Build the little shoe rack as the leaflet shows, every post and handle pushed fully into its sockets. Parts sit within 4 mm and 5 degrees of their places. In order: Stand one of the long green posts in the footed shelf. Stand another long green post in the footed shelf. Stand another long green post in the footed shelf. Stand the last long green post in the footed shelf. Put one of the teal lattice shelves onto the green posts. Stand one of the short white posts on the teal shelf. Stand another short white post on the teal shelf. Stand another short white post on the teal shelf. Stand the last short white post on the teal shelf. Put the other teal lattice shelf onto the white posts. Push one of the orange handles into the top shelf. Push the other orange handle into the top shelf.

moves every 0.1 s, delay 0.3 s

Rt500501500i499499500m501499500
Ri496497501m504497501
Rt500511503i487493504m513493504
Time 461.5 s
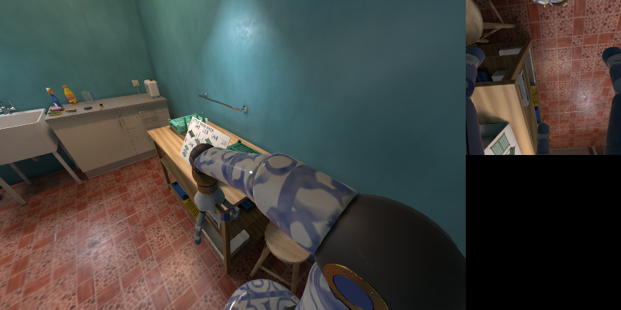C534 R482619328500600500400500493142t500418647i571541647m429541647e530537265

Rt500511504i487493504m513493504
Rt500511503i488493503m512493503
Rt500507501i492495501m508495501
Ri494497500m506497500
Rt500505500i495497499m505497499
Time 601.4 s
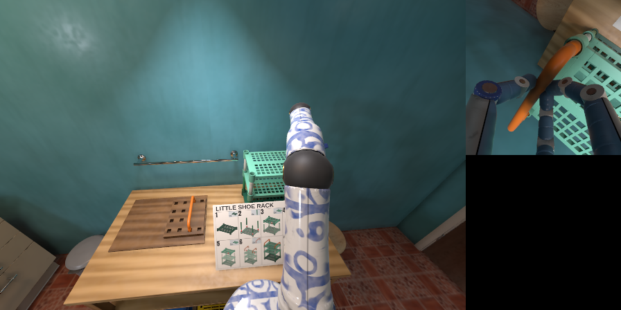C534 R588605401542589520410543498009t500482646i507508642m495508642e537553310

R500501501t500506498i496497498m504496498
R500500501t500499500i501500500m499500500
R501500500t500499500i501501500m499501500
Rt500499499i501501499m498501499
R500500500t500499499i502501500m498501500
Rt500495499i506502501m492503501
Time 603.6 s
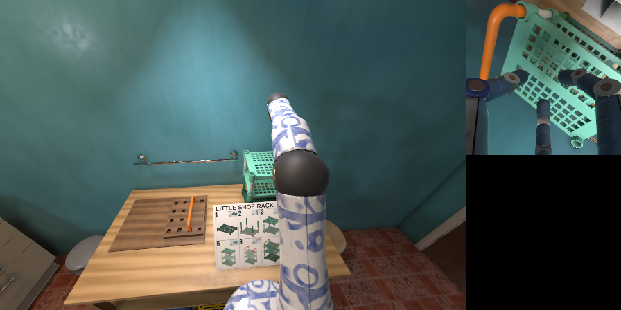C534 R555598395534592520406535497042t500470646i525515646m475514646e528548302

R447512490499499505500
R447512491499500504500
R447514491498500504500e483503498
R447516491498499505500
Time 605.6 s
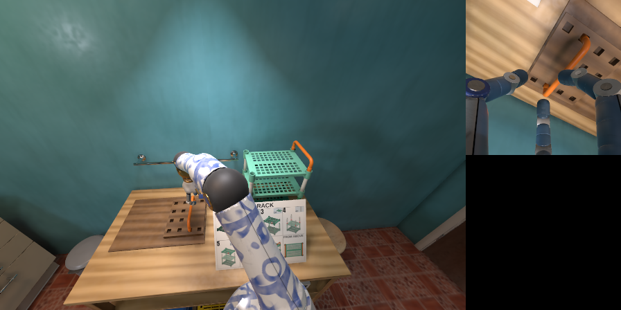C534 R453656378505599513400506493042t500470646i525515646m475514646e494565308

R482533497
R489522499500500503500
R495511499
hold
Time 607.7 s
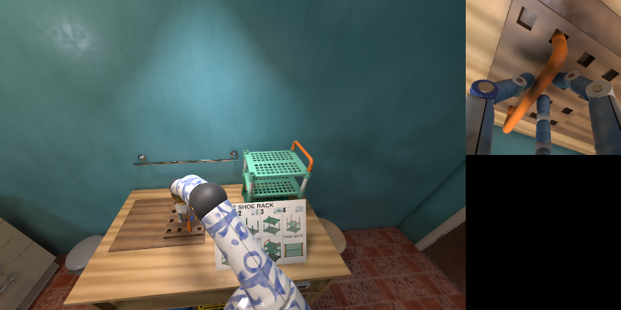C534 R440685376499599512400500492022t500481647i516510647m484510647e484580314

Ri481486486m518487487
Rt500521489i489487491m511488492
Ri491487493m510487493
Ri492486493
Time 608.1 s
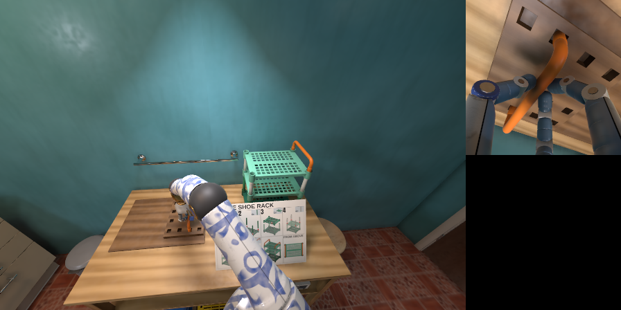C534 R441685376499599512400500492009t500482645i506508641m494508641e484580314

Ri491485492m509486492
R500498500t500519490i485488488m514488488
R500490500
R501480500
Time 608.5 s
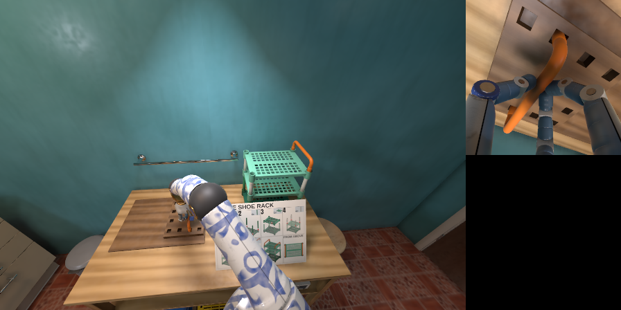C534 R440685376499599512400500492009t500482645i506507642m494507642e484580314

R502471500
R504464501
R511457503
R518453504
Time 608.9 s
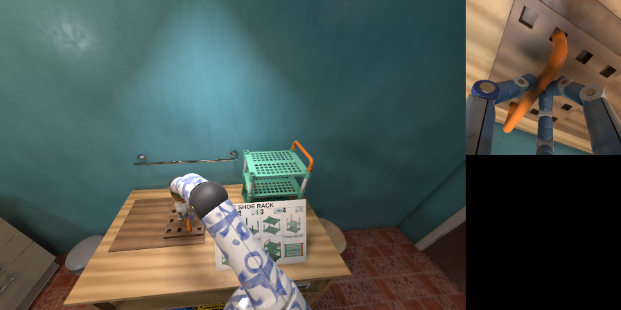C534 R441678376499599512400500492009t500482645i506508642m494507642e486576312

R525453506
R529455507
R532457508
R533459508
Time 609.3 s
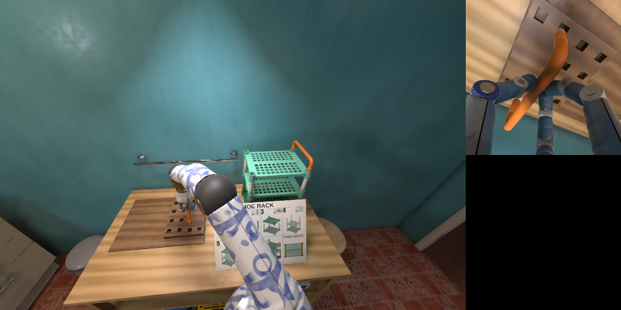C534 R446661377499599512400500492009t500482645i506508642m494507642e493566309

R535460509
R536461509
R537462509i487487489
R537463509
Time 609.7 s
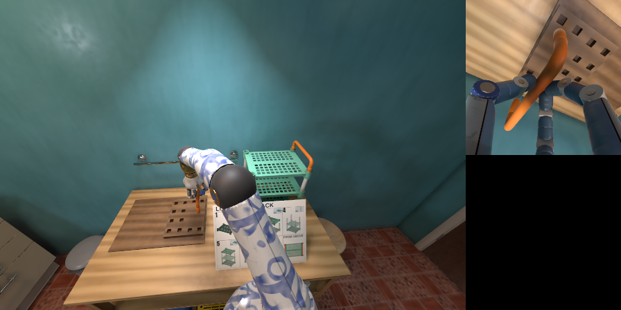C534 R460643381499599512400499492009t500482645i506508642m494507642e503557306

R537462510
R537462510
R538462509
R537462509
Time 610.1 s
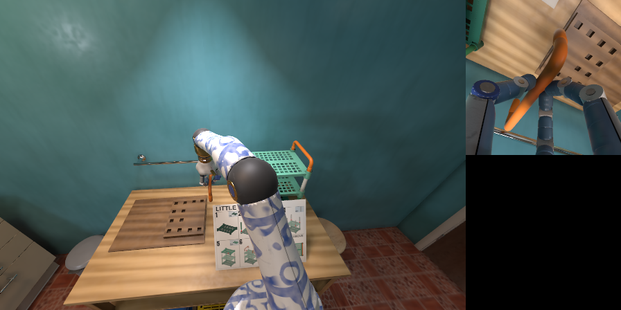C534 R476626385499599512400500492008t500482645i506507642m494507642e512552304

R537463509
R537463509
R538463510
R539466510
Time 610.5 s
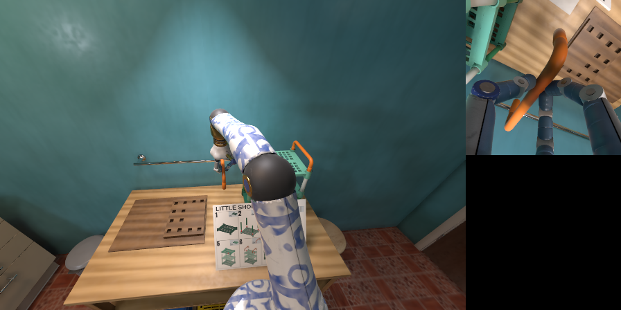C534 R492610389499599512400499492008t500482645i506507642m494507642e518551304

R541474511
R541483511
R531498508
R518509504e502500500
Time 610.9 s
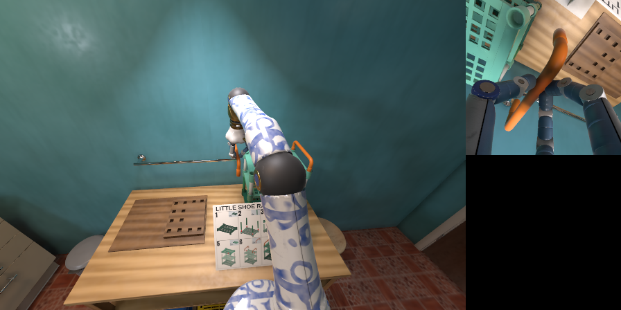C534 R508595393499599512400500492008t500482645i506507642m494507642e524552308

R507508502
R502503501
hold
hold
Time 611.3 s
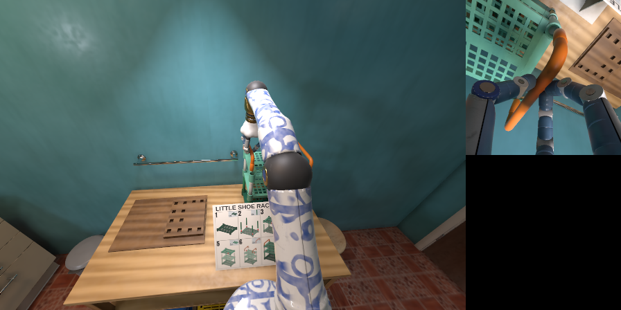C534 R520594395499599512400499492008t500482645i506507642m494507642e526553309

R500502500502501499500
R501506501504502499500
R501507501504502499500
R501507501
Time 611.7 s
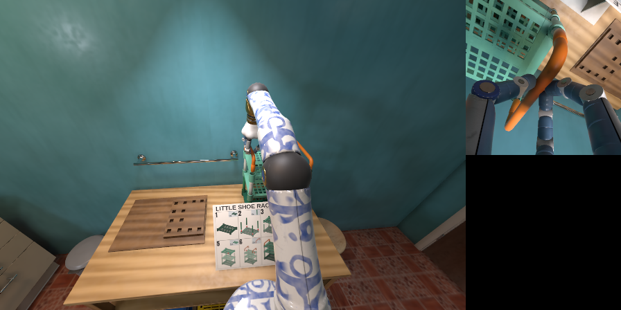C534 R520595396499599512400500492008t500482645i506507642m494507642e526553309

R500509501
R500510500
R500509500
R500509500
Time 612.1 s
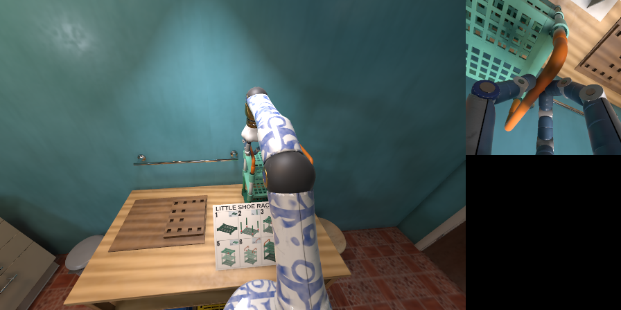C534 R521598396501599516400501495008t500482645i506507642m494507642e526551306

R500509500
R500508500
R500505500
hold
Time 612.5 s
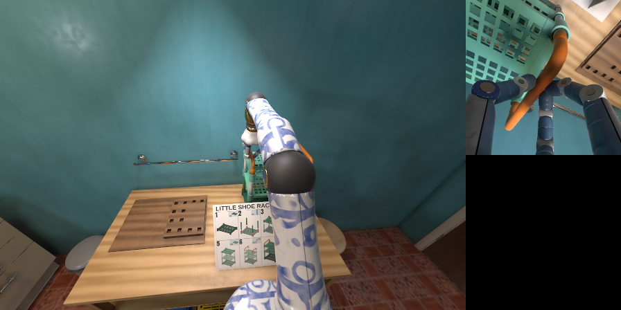C534 R521603396501599516400501494008t500482645i506507642m494507642e526550305

hold
R500502500t500515493i490491493m510491493
Rt500505498i496497498m504497498
R501501501t500499500i501500500m499500500
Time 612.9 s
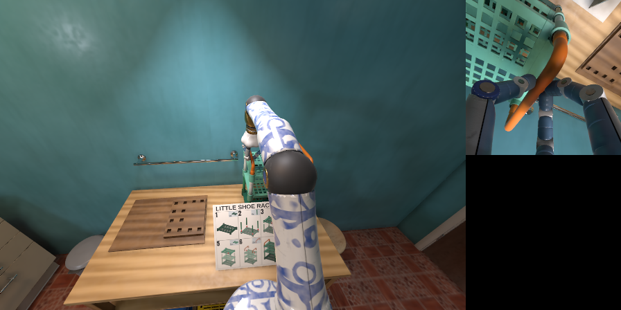C534 R520604396501599516400502494009t500482645i506508642m494507642e526550305

R501500501t500499500i501500500m499501500
Rt500499500i502501500m499501500
Rt500498500i502501500m498501500
Rt500494500i508503501m492503501
Rt500490500i516506503m484506503
Rt500493500i515505503
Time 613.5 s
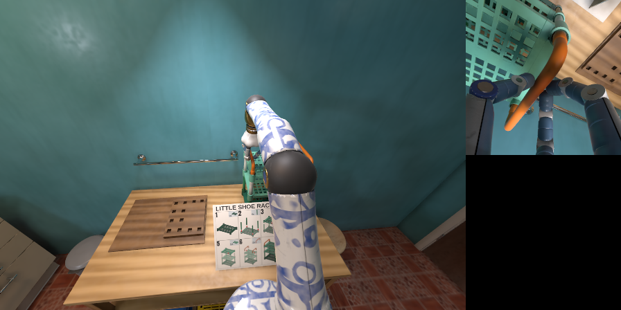C534 R521604396501599516400501494013t500479646i508509642m493509642e526550305

Rt500498501i510503503m490504503
R500496500t500498501i507503502m493503502
R500488499t500492500i509505501m490505501
R500479499501500500500t500487500i513507501m487507501
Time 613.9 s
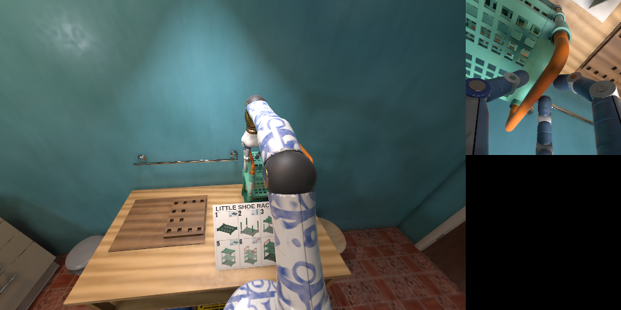C534 R521604396501599516400501494037t500470646i521514645m479514645e526550305

R500473497503500500500t500484500i515508500m484508500
R501469490506500501500
R502466478508500501500
R504468468509500501500
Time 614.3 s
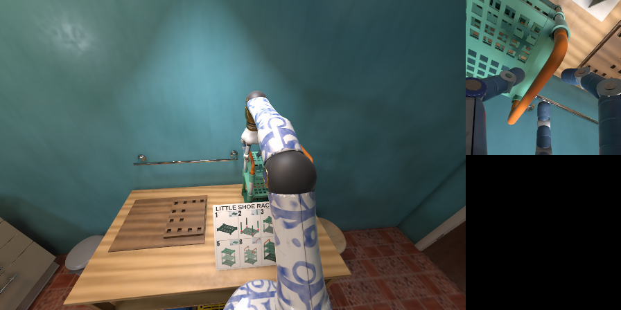C534 R521597396501598517400502495060t500461647i532519647m468519647e526550304

R505474463509501501500
R504481465508500501500
R503486473505500501500i501500500
R502491483503500500500
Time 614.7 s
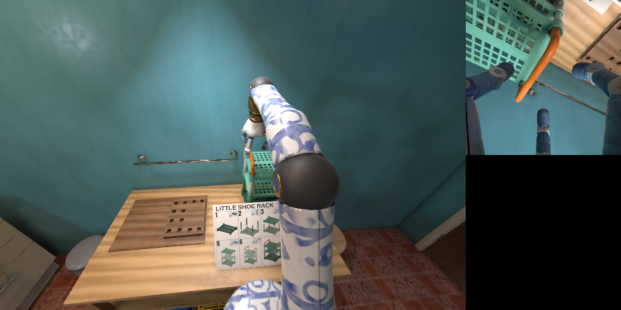C534 R522584386499596529400501495079t500452647i541524647m459524646e529541285

hold
hold
hold
R500500500
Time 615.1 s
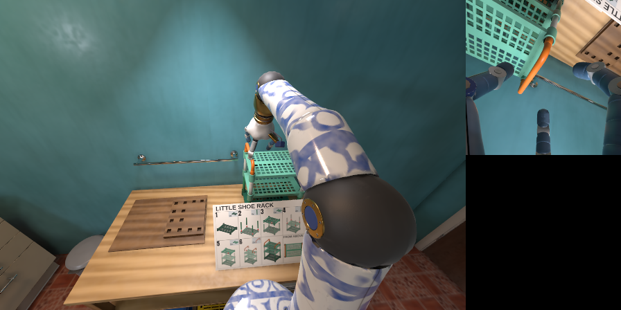C534 R523579376499593537400501495079t500452647i541524646m458524646e532538274

hold
hold
hold
hold
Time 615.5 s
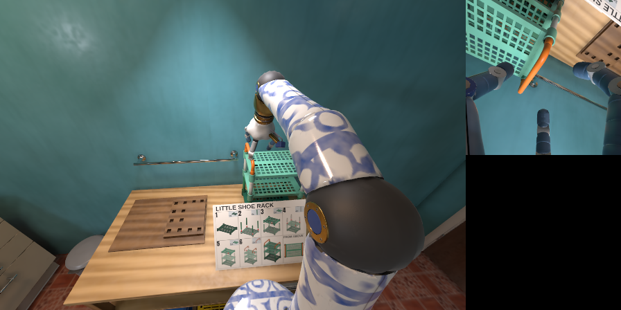C534 R523579376499593537400501495079t500452647i541524646m458524646e532538274

hold
hold
hold
hold
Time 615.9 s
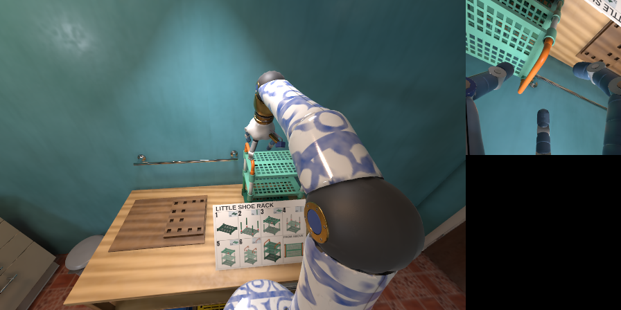C534 R523579376499593537400501495079t500452647i541524646m458524646e532538274

hold
hold
hold
hold
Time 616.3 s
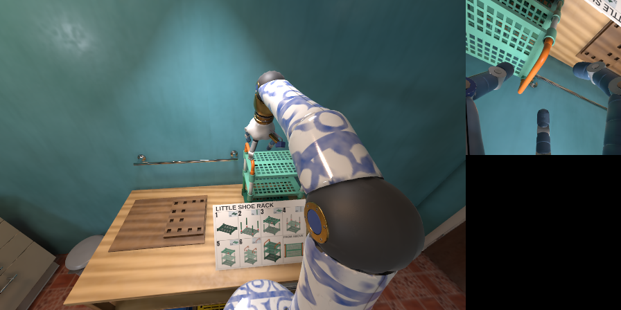C534 R523579376499593537400501495079t500452647i541524646m458524646e532538274

done
